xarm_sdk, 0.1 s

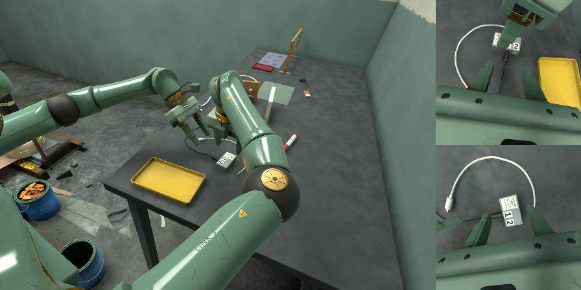R 699 -135 77, 20 0 -98, -3 -100 0, 63. L 684 -44 81, 0 -71 -70, -100 1 -1, 50. Camera 199 -362 522, 69 36 -63, 51 -86 6
right.set_servo_cartesian([698.9, -135.0, 76.6, -179.9, -11.7, -1.6])
right.set_gripper_position(485)
left.set_servo_cartesian([684.1, -44.4, 80.7, -179.3, -45.6, -91.3])
left.set_gripper_position(385)

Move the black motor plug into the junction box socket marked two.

right.set_servo_cartesian([704.4, -137.0, 54.7, -179.5, -11.8, -1.6])
right.set_gripper_position(418)
left.set_servo_cartesian([685.5, -51.1, 66.9, -179.4, -45.6, -91.3])
left.set_gripper_position(289)
